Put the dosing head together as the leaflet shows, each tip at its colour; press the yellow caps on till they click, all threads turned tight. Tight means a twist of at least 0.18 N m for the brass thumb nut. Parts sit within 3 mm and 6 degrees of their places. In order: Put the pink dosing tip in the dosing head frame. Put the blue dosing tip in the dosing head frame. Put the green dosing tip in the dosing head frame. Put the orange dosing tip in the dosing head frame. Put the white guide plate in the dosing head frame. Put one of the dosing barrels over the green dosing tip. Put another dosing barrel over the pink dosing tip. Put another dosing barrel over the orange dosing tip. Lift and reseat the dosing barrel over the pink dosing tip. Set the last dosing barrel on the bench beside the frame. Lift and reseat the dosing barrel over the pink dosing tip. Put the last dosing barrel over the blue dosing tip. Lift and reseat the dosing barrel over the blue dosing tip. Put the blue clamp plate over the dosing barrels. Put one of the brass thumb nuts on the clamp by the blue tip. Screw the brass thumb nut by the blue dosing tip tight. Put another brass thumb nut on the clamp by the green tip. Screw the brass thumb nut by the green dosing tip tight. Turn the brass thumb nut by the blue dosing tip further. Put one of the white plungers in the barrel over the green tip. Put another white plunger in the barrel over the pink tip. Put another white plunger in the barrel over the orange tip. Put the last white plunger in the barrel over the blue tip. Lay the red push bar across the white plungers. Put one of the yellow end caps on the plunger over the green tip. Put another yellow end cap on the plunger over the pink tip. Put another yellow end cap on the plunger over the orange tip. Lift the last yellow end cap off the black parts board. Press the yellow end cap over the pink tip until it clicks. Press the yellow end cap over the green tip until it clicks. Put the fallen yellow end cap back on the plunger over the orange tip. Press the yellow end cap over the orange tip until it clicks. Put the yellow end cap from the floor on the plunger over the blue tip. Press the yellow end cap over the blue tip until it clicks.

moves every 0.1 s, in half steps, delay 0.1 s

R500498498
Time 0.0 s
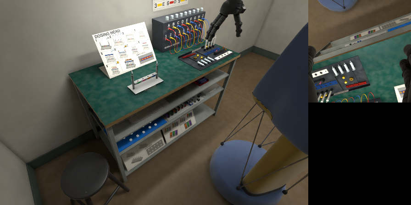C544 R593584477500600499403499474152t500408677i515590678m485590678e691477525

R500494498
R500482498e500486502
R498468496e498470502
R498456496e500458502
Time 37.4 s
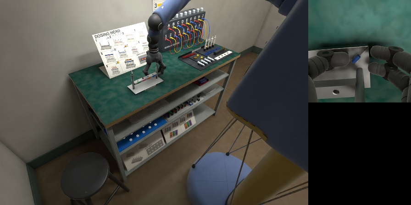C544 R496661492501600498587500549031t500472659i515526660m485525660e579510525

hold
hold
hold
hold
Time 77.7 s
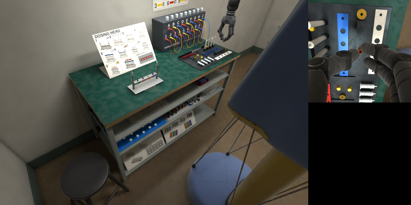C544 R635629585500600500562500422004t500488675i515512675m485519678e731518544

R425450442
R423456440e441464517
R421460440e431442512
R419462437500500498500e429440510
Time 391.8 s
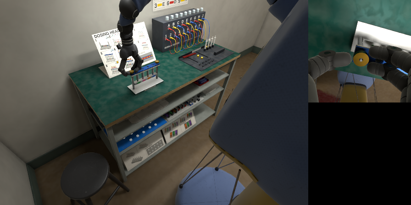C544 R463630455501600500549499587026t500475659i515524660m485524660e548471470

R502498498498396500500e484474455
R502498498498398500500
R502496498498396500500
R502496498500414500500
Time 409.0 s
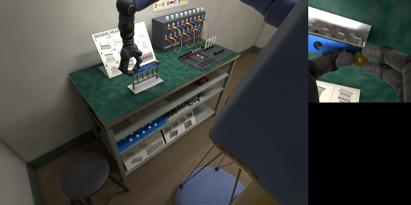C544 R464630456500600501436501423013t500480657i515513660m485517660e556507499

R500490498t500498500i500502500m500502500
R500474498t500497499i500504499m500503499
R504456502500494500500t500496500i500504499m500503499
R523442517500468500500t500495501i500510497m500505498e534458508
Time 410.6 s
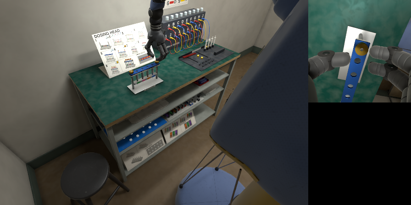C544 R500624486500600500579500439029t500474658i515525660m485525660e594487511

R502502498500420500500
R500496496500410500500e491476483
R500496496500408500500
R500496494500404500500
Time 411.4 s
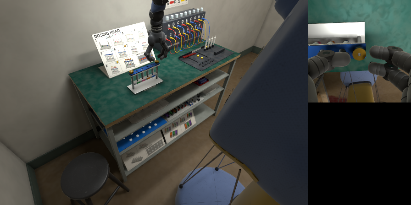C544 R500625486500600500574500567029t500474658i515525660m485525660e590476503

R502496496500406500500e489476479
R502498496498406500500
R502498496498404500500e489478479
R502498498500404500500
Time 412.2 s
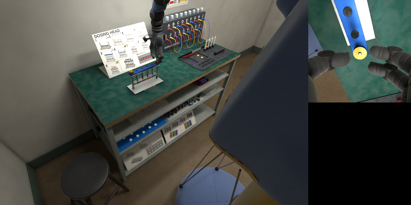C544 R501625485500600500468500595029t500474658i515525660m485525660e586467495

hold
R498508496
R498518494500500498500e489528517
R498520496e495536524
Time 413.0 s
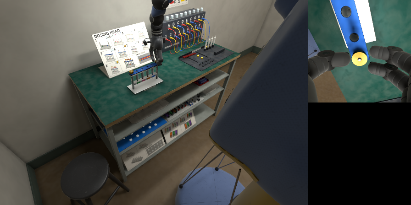C544 R501631485500600500468500595029t500474658i515525660m485525660e586475501

hold
hold
hold
R500498496500502500500t500505501i500495500m500495500e503512510
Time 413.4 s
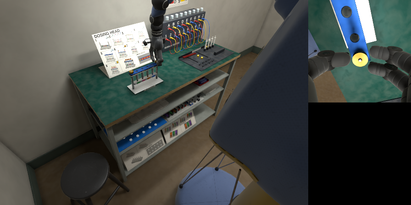C544 R500631485500600500468500595029t500474658i515525660m485525660e586476501

Re507522518
R502498498500502500500i500495500m500495500e509526521
R500498498500510500500t500499500i500495500m500495500e513534525
R500498498502544500500i500495500m500495500e518558539
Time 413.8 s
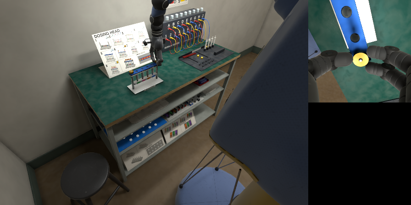C544 R501631485500600500472500596020t500477659i515519660m485520660e589480505

R498498496502578500500t500498499i500495500m500495500
R498498498500594500500t500501499i500499499m500500499
R498498496500596500500t500503499i500499499m500499499
R498498496502596500500t500505498i500498498m500498498
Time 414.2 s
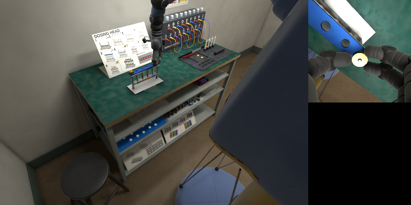C544 R500631485500600500537500593018t500477658i515517660m485518660e592490512

R498496496502598500500t500505498m500497498
R500498496500596500500t500505498i500496498m500495498e505528514
R500498498500596500500t500504499
R500498498500596500500i500497499
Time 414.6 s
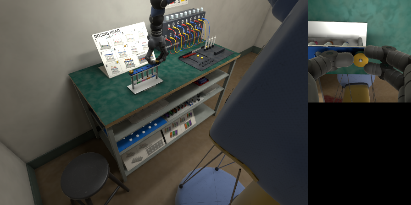C544 R500631485500600500591500542015t500479658i515515659m485518660e594496515

R500498496500596500500m500495498
R500498496502596498500e501526510
R500498496502590498500
R498498496502588500500e502516506
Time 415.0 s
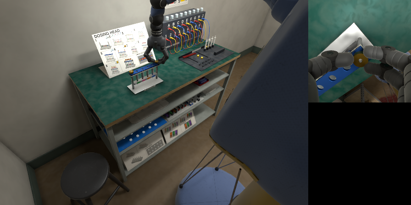C544 R500631486500600500596500471015t500479658i515515659m485518660e595502518

R498498496500588500500e500506502
R500498496500592500500
R498498496502596500500e505524510
R498498496502598500500
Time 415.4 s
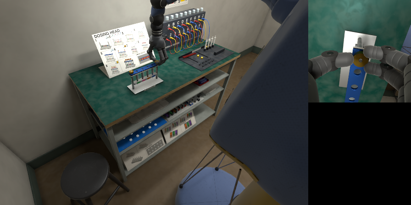C544 R501631486500600500555500416015t500479658i515515659m485518660e596505519

R498496496500596500500e502524508
R498498496500594500500
R498498496500594500500t500504498m500493498
R498498498500594500500e502522506
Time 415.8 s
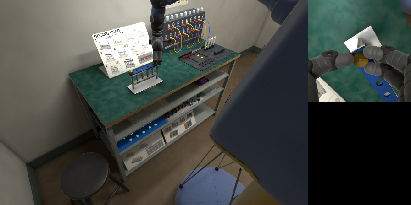C544 R501631486499600500485500401015t500479658i515515659m485519660e598510521

R498498498500594498500
R498498498500576498500
R496498498502550500500
R498498498502536500500
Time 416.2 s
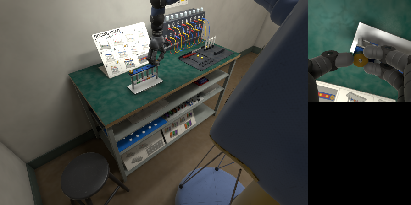C544 R501631485500600500434500425015t500479658i515515659m485518660e598514522

R498498500500532500500
R498498500500532500500e502508502
R498498500500532500500
R498498500500532500500
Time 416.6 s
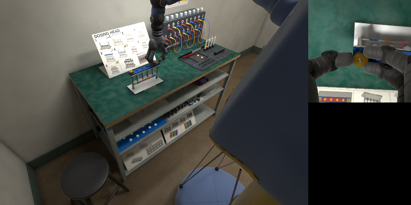C544 R501631485500600500418500443015t500479658i515515659m485518660e598515522

R498498500500530500500
R498498500500532500500
R498498500500532500500e498504500
R498498500500532500500
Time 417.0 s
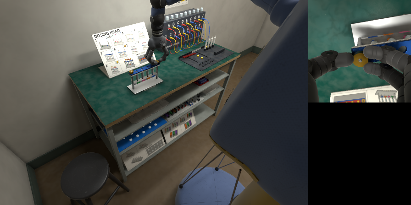C544 R501631485500600500407500464015t500479658i515515659m485518660e598517523

R500498498500498500500
R500498496
hold
hold
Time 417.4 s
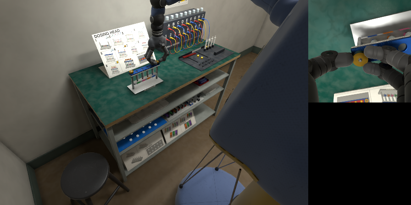C544 R501631485500600500407500463015t500478658i515516660m485517660e598517523

hold
Ri500497499m500496498e498494498
R500498496500492500500t500502499i500498500m500498499e498478494
R500498496500462500500t500499500i500501500m500501500e497464490
R500498498500430500500t500498500i500502500m500502500
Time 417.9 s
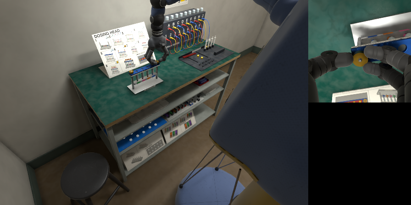C544 R501631485500600500412500452017t500478658i515517660m485517660e598511521

R500496500502414500500t500497500i500503500m500503500e498480494
R500498500500412500500t500496500i500504500m500504500
R500496498500412500500e496482494
R498496498500410500500t500499500
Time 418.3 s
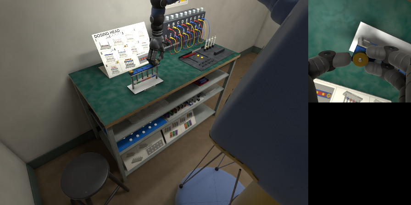C544 R501631486500600500461500408024t500474658i515521660m485521660e597506520

R498496498500408500500t500501500i500503500m500502500e494480492
R500498498500414500500
R498496498500446500500
R500498498500480500500
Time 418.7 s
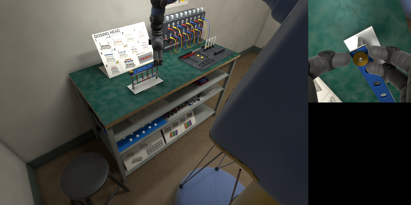C544 R501631486500600500519500402026t500475658i515523660m485523660e596503518

hold
hold
Rt500504501i500497500m500496500
R498496494502502500500t500506501i500495500m500495500
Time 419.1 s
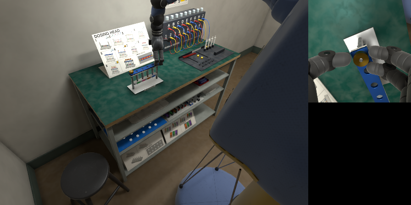C544 R501631486500600500520500402025t500475658i515523660m485522660e596503518

R498496494502504500500t500505500i500495500m500495500
R500498496500506500500t500499500i500495500m500495500
R500498496500522500500i500495500m500495500
R500498496500538500500t500500499i500499500m500499500e502510504
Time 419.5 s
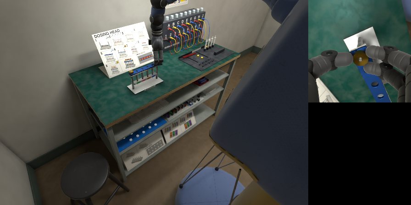C544 R500630486499600500511500401018t500477659i515518660m485517661e596503518

R502498498500546500500t500507496i500497497m500496497
R500498498500550500500t500513494i500493496m500492495
R500498498500550500500t500513493i500491495m500490494
R500496498500550500500t500511495i500493497m500491496e502512504
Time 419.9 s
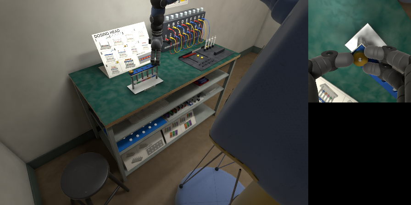C544 R501631486500600500474500403014t500479658i515516659m485516659e597506519

R502496496502552500500t500512494i500492496m500491495
R500496496502552500500t500513493i500490495m500490494
R500498496500550500500m500489494
R500496494500550500500t500513493
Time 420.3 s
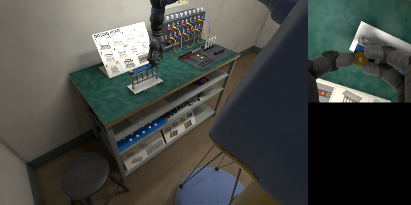C544 R501631486500600500439500421013t500480657i515516659m485515659e597508520

R500496494500552500500e500500500
R500496494500552500500e496476492
R500496494500550500500e500484496
R500496494500550500500
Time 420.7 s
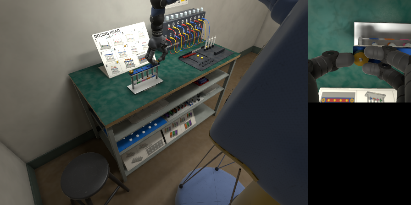C544 R501631486500600500413500450013t500480658i515516659m485515659e597506519

R500496494500550500500
R500498494500552500500e500514504
R500496494500552500500
R500496494500552500500e502512504
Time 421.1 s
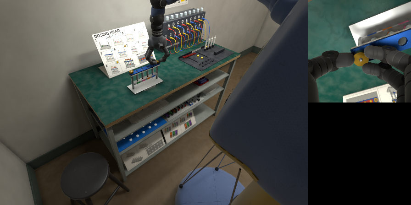C544 R501631485500600500401500487013t500480657i515516659m485516659e597508520

R498498496502552500500e498488496
R498498496502550500500e496482494
R498498498500550502500
R500498498500550502500e508512506
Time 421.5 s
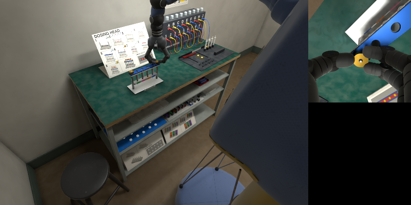C544 R501631485500600500403500525013t500480657i515513659m485518660e596506519

R500498500500538500500m500486493
R500498500500526500500
R500498498500490500500
hold
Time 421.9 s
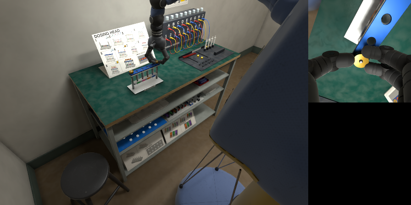C544 R501631484501600500407501538013t500481657i515512659m485519660e596507519

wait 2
Rt500512495i500494496m500484492
Rt500507497i500497498m500491496
R500496498t500501500i500499500m500499500
Rt500499500i500501500m500501500
R500494500t500497500i500503500m500502500
R500484500t500496499i500504499m500503499
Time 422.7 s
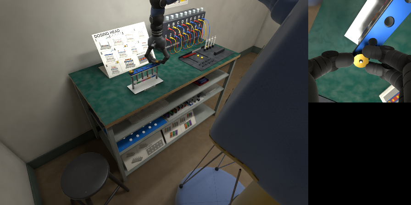C544 R501630484501600500406501535016t500479657i515514660m485521660e596507519

R500466500t500494500i500510499m500505499
R511454513500494502500t500496501i500512499m500505500e532474502
R540458536500480502500i500509500m500502500e558474507
R563476560500468500500i500504501m500499500e579488516
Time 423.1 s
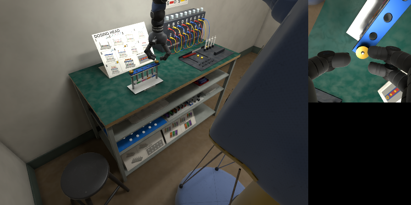C544 R505624489500600500404500529030t500474658i515525659m485526660e603502520

R570488572500462500500t500500501i500500501e587494517
R572494574500458500500m500499500e585500515
R572496574500452498500i500499500e585500513
R572496574500450498500e580500508
